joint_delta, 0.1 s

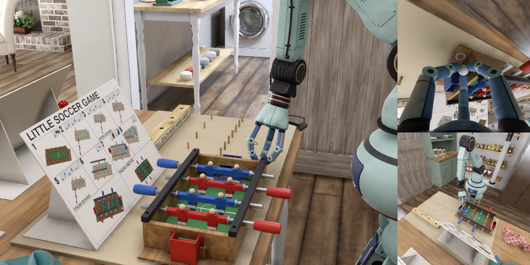R joints 18 34 139 -82 -25 -21, 344 -13 78, 21 34 -91, 2 93 36, 18, tips 0 -17 147, 14 8 147, -15 8 146. Torso joints 315. Base. Camera 190 1185 661, 25 -89 -39, -97 -26 -2

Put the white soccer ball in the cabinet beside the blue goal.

R500503500506497491485t500505498i494495497m505497498
